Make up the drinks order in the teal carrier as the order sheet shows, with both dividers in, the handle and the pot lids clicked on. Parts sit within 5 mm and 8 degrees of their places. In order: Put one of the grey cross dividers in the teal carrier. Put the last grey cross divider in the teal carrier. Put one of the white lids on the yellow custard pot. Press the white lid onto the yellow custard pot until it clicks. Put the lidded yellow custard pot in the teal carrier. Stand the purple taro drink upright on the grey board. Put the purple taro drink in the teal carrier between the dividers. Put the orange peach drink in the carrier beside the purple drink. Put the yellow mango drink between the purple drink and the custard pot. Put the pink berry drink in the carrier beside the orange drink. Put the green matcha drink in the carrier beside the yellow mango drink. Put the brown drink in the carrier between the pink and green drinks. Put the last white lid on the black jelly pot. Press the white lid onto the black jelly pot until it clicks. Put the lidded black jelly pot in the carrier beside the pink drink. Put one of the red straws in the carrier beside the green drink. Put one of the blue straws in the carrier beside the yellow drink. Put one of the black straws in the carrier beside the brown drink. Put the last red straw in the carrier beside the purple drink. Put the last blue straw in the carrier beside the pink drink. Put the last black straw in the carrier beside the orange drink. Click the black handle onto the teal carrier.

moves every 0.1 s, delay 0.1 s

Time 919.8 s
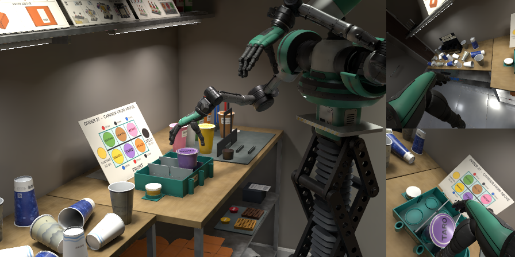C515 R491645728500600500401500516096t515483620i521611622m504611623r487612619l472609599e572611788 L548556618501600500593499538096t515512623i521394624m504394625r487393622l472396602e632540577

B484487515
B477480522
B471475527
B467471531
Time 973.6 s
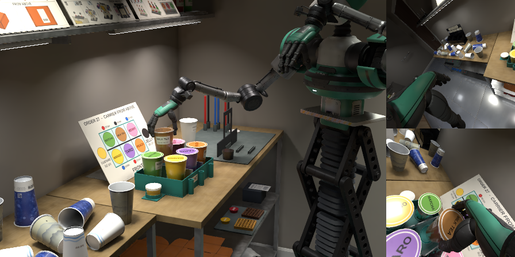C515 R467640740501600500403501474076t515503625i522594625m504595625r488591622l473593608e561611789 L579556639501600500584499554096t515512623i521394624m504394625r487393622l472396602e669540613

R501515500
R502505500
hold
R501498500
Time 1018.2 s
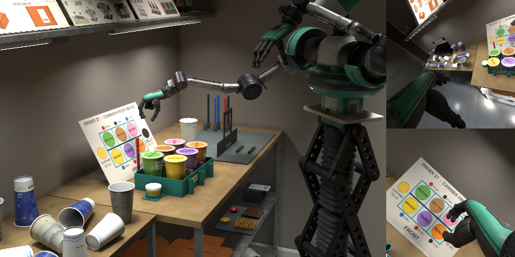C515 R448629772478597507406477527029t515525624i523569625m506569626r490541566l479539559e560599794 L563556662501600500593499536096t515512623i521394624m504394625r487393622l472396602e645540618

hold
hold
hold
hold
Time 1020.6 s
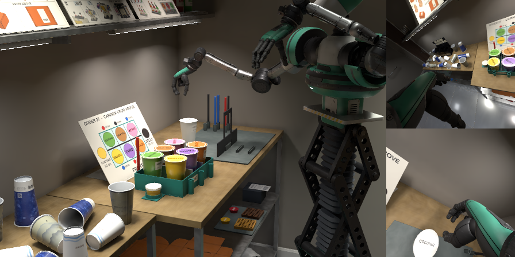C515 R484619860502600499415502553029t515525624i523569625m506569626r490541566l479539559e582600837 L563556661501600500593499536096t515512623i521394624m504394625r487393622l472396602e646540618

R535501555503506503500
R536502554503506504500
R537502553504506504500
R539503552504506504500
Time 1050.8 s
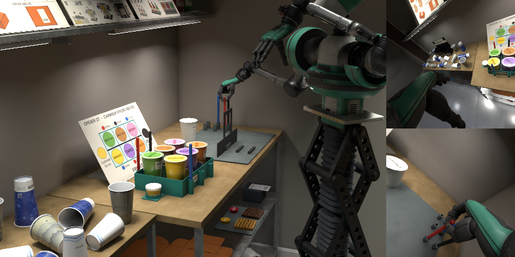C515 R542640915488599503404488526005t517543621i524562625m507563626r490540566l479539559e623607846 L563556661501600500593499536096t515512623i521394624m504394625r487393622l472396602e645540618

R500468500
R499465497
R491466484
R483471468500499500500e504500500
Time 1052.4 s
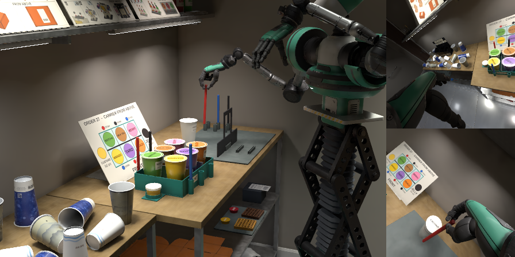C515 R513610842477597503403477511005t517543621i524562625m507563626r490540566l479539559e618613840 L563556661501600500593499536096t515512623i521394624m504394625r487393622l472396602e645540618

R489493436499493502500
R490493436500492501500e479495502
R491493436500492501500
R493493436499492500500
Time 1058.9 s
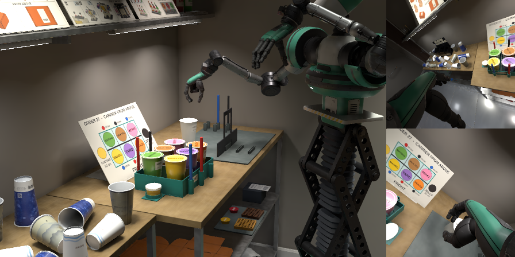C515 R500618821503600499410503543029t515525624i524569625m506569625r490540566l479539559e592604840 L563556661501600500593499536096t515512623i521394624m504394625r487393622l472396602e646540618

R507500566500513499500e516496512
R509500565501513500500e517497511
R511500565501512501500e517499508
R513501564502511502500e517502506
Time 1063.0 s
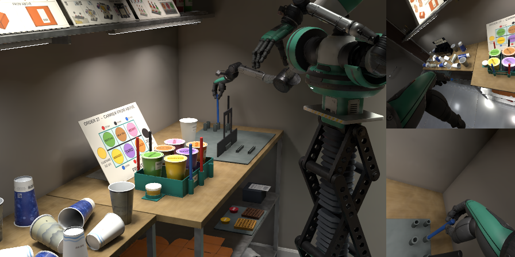C515 R533640932493599510442488581004t517541622i524560624m506560625r490540565l478539558e610602849 L563556661501600500593499536096t515512623i521394624m504394625r487393622l472396602e646540618

Rt499504499
hold
hold
R500489500
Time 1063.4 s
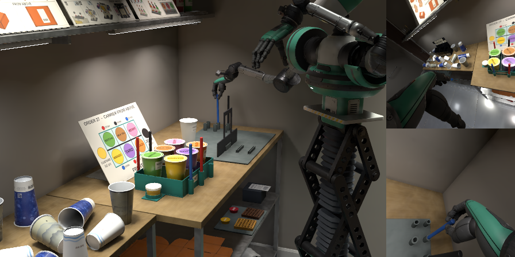C515 R533640932493599510442488581004t516541622i524560624m506560625r490540565l478539558e610602849 L563556661501600500593499536096t515512623i521394624m504394625r487393622l472396602e646540618

R500478500
R500468500
R498466498
R485466491
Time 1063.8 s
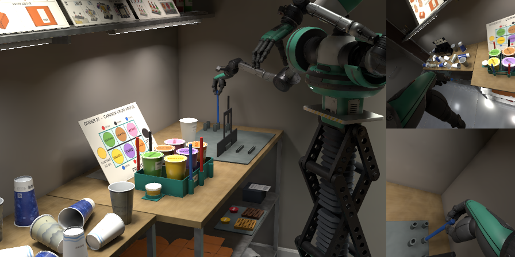C515 R533633932493599510443488581004t516541622i524560624m506560625r490540565l478539558e610600850 L563556661501600500593499536096t515512623i521394624m504394625r487393622l472396602e646540618

R470471482e487487506
R457477473
R451482466501500500500
R449485462502500501500
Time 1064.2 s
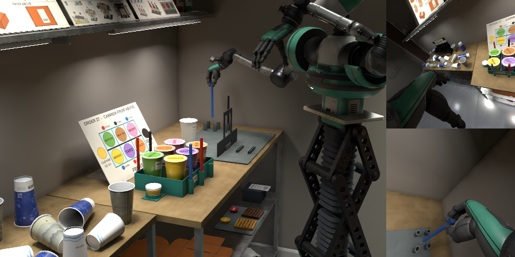C515 R519620924493599510443488581004t516541622i524560624m506560625r490540565l478539558e602594852 L563556661501600500593499536096t515512623i521394624m504394625r487393622l472396602e646540618

R450488460502500502500
R452489459502500503500
R454489457503500503500
R456490454503500503500e478489495
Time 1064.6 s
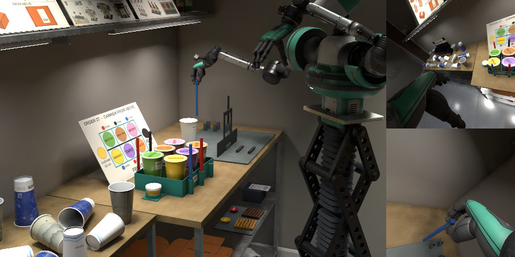C515 R500615909491599513443484581004t516541622i524560624m506560625r490540565l478539558e595592851 L563556661501600500593499536096t515512623i521394624m504394625r487393622l472396602e645540618

R457491452503500503500
R460492450503499503500
R462493448502499503500
R465493445502500502500
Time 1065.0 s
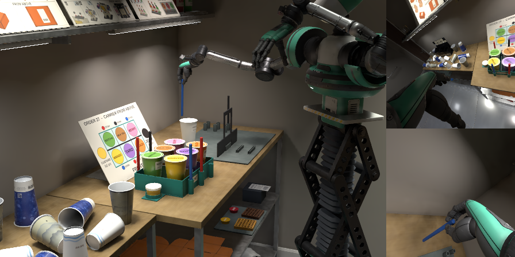C515 R482611889487597518444478580004t516541622i524560624m506560625r490540565l478539558e585588847 L563556661501600500593499536096t515512623i521394624m504394625r487393622l472396602e646540618

R468492444
R472493442501499501500
R475494441
R478494439
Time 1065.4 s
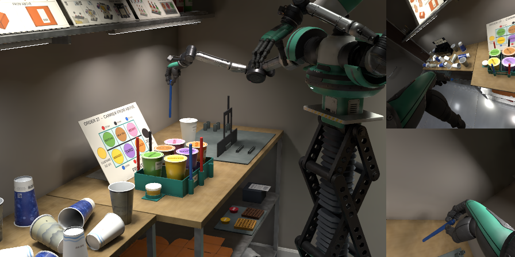C515 R467608863485597521444474579004t516541622i524560624m506560625r490540565l478539558e570589834 L563556661501600500593499536096t515512623i521394624m504394625r487393622l472396602e646540618

R481494438499500500500
R485495437498500499500
R488496436498500499500
R492497436498500499500
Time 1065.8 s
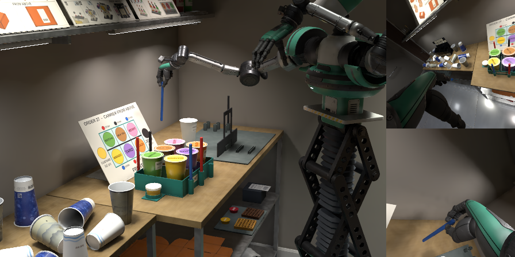C515 R459605837486597520444476579004t516541622i524560624m506560625r490540565l478539558e561589819 L563556661501600500593499536096t515512623i521394624m504394625r487393622l472396602e646540618

R495498436498500498500
R498499436498500498500
R501500435498500498500
R504504436
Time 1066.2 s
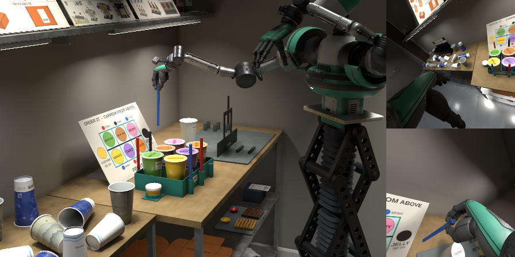C515 R458605809488598517443479580004t516541622i524560624m506560625r490540565l478539558e555588804 L563556661501600500593499536096t515512623i521394624m504394625r487393622l472396602e646540618

R506507436499500499500e495499469
R508512440
R509516447499500500500
R508522459
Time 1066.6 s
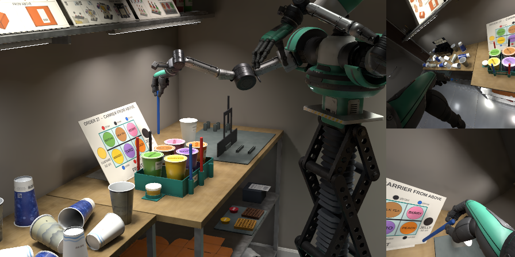C515 R460608783489598516443480580004t516541622i524560624m506560625r490540565l478539558e554589791 L563557661501600500593499536096t515512623i521394624m504394625r487393622l472396602e645540618

R506526472
R503526485
R501523495
R501515500
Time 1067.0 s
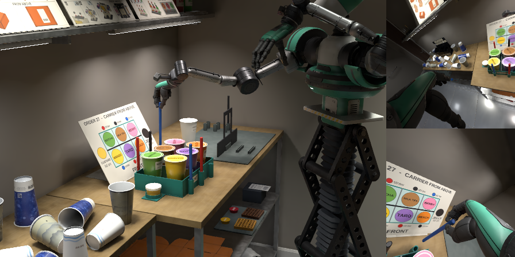C515 R462617773488598516443480580004t516541622i524560624m506560625r490540565l478539558e556591787 L563556661501600500593499536096t515512623i521394624m504394625r487393622l472396602e645540618

R501507500
hold
hold
hold
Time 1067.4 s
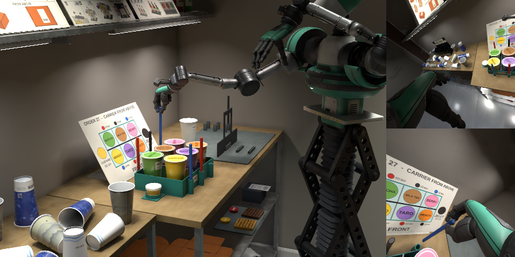C515 R463622773488598516443481580004t516541622i524560624m506560625r490540565l478539558e556593787 L563556661501600500593499536096t515512623i521394624m504394625r487393622l472396602e645540618

R503502492
R506505485
R506508486
R503510493
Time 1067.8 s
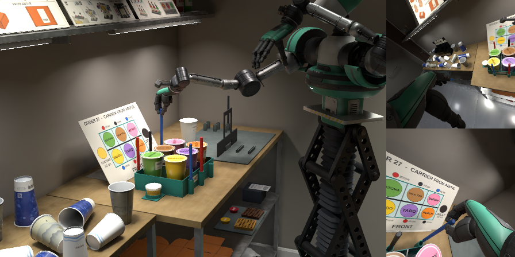C515 R464623769488598515443481580004t516541622i524560624m506560625r490540565l478539558e557593785 L563556661501600500593499536096t515512623i521394624m504394625r487393622l472396602e646540618

R501513498
R500515500
R499522501500500499500
R497527502499500498500
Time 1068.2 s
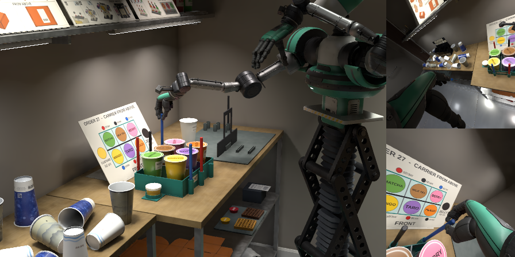C515 R464629768489598516443481580004t516541622i524560624m506560625r490540565l478539558e558595784 L563556661501600500593499536096t515512623i521394624m504394625r487393622l472396602e645540618

R497527501
R498523500499500499500
R499514500
hold
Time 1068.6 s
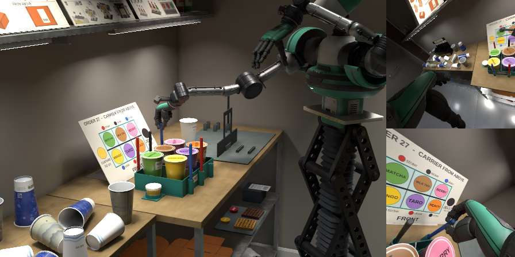C515 R463640768491599515443483580004t516541622i524560624m506560625r490540565l478539558e558595782 L563556661501600500593499536096t515512623i521394624m504394625r487393622l472396602e645540618

hold
hold
R500498501t499503499m500497499
R500497500t500501500m500499500
R500497500t500499500i500501500m500501500
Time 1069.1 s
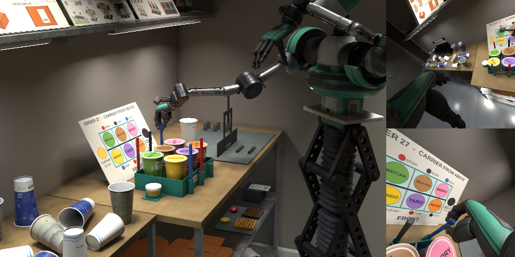C515 R463640768491599514443483580005t516541622i524560624m506561625r490540565l478539558e558595781 L563556661501600500593499536096t515512623i521394624m504394625r487393622l472396602e645540618

R500495500t500499500i500502500m500501500
R500487501t500498500i500503500m500502500
R500476502t500497500i500503500m500503500
R501465511t500493501i500506501m500506500
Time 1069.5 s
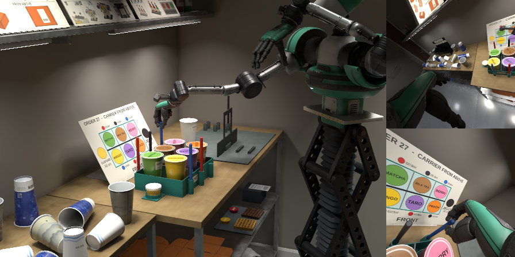C515 R463636768491599514443483580009t516539622i524562624m506563626r490540565l478539558e558595782 L563556661501600500593499536096t515512623i521394624m504394625r487393622l472396602e645540618

R502460523t499490502r500500501l500500501
R504469541499500499500t499490502m500504500e500502535
R506482556498500498500t499493501
R508490565497500497500t500496500i500501500
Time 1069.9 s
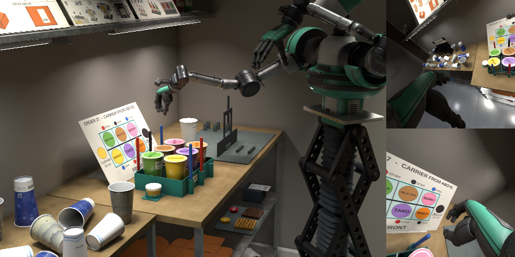C515 R465621784492599513443485581026t515527624i524568625m506569626r490540566l478539559e558596796 L563556661501600500593499536096t515512623i521394624m504394625r487393622l472396602e646540618

R510494566496500497500
R512495565495500497500
R514496563495500496500t500499500
R516496562495500496500
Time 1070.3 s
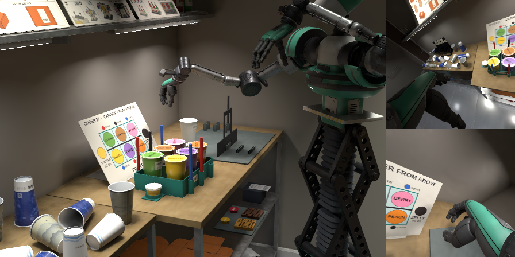C515 R470620811497600506442493581028t515525624i524568625m506569626r490540566l478539559e564598814 L563556661501600500593499536096t515512623i521394624m504394625r487393622l472396602e646540618

R518497563495500496500
R520498563495500497500e519496539
R521498562495500497500
R523498560496500497500
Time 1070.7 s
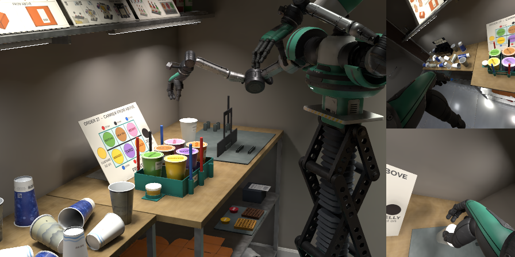C515 R477619834501600500442501581029t515525624i524568625m506569626r490540566l478539559e570598826 L563556661501600500593499536096t515512623i521394624m504394625r487393622l472396602e646540618

R526498559497500498500
R528499558
R530499557
R532500555501500500500
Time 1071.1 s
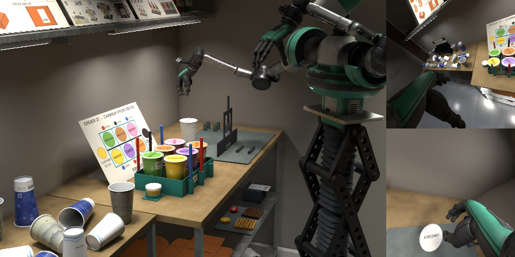C515 R489619861503600496442505581029t515525624i524568625m506569626r490540566l478539559e584597841 L563556661501600500593499536096t515512623i521394624m504394625r487393622l472396602e646540618

R534500554502500501500
R535501553503500502500
R537501552504501503500
R539501550505501503500
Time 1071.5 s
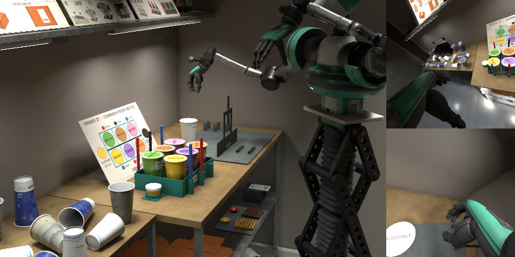C515 R504619884500600499442501581029t515525624i524568625m506569626r490540566l478539559e597600846 L563556661501600500593499536096t515512623i521394624m504394625r487393622l472396602e646540618

R541502549505500503500
R543503548505500503500
R544504547505501502500
R545505545505501502500e528507500
